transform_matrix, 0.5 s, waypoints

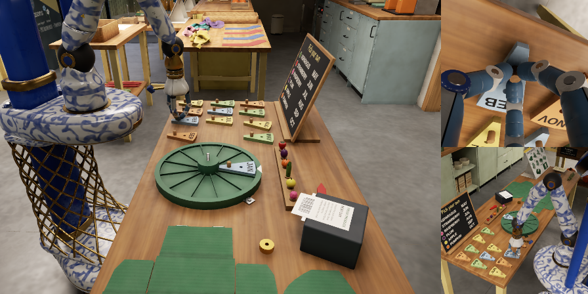R 340 139 32, 0 0 -100, -12 99 0, 7, tips 0 -11 146, 10 6 146, -10 6 146. Base. Camera 824 -860 527, -26 83 -50, 95 30 0
matrix: -0.993 -0.118 0.004 0.340 -0.118 0.993 0.002 0.139 -0.004 0.002 -1.000 0.032; gripper: 0.007; thumb: 0.000 -0.011 0.146; index: 0.010 0.006 0.146; middle: -0.010 0.006 0.146
base: 0.000 0.000 0.000

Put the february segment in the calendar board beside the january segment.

matrix: -0.999 -0.023 0.023 0.384 -0.023 1.000 -0.002 0.092 -0.023 -0.003 -1.000 0.107; gripper: 0.000; thumb: 0.000 0.002 0.139; index: -0.008 -0.005 0.134; middle: 0.008 -0.004 0.134
